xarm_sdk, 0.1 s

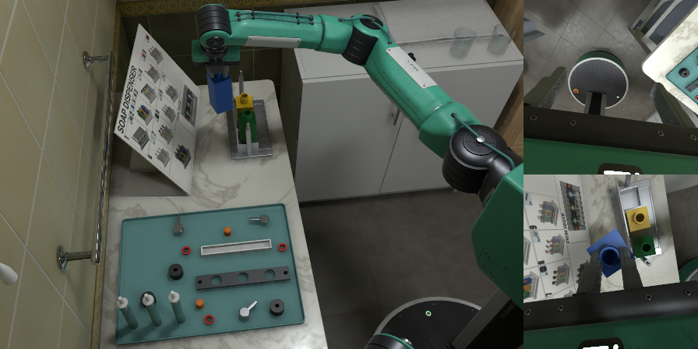R 316 -850 287, -18 -30 -94, -85 52 -1, 23. L 578 -17 360, 0 0 -100, 0 -100 0, 110. Base. Camera 793 47 1175, -34 -50 -79, -83 56 0
right.set_servo_cartesian([316.0, -850.1, 287.0, -179.5, -20.7, -121.6])
right.set_gripper_position(181)
left.set_servo_cartesian([578.3, -17.4, 360.2, -179.9, 0.1, 0.1])
left.set_gripper_position(850)
base.move(0.0, 0.0, 0.0)

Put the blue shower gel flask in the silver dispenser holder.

right.set_servo_cartesian([268.2, -879.8, 293.5, -179.6, -20.7, -131.0])
right.set_gripper_position(95)
left.set_servo_cartesian([578.1, -17.1, 360.5, -179.9, 0.0, 0.1])
